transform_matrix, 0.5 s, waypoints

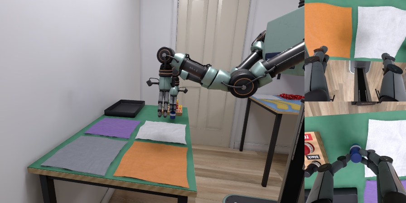R 586 -168 89, 0 0 -100, 0 100 0, 18, tips 0 -17 145, 12 17 146, -12 18 146. L 613 126 170, 0 0 -100, 0 -100 0, 126, tips 0 75 145, 12 -74 147, -12 -74 147. Base. Camera 542 849 386, 17 -96 -24, -98 -18 2
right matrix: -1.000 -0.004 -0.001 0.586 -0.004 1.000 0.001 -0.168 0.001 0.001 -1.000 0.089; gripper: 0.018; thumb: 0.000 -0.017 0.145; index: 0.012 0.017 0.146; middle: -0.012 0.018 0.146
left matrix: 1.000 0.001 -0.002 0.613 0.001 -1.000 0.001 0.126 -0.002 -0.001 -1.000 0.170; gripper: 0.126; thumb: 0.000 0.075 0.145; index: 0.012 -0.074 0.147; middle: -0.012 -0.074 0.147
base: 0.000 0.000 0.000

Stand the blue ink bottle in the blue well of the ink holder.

right matrix: -1.000 -0.001 -0.003 0.598 -0.001 1.000 0.002 -0.201 0.003 0.002 -1.000 0.132; gripper: 0.004; thumb: 0.000 -0.007 0.140; index: 0.012 0.009 0.143; middle: -0.012 0.011 0.143
left matrix: 1.000 0.001 -0.003 0.614 0.001 -1.000 0.002 0.126 -0.003 -0.002 -1.000 0.170
